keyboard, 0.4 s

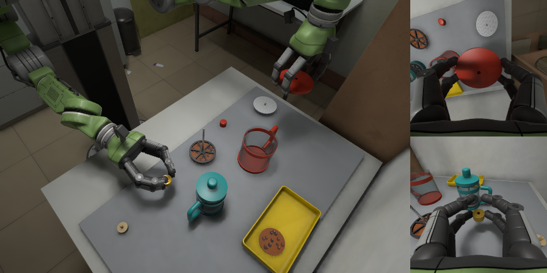R -73 502 245, 82 24 -51, -53 0 -85, 10, tips 18 -13 145, 18 13 145, -18 18 146, -18 -18 147. L 240 386 461, 0 100 0, 86 0 51, 74, tips 18 46 147, 18 -44 147, -18 -45 147, -18 46 147. Base. Camera 600, 3 81 59, 100 -4 0

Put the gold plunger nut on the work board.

R> a8 f43 s11 e2 L> x15
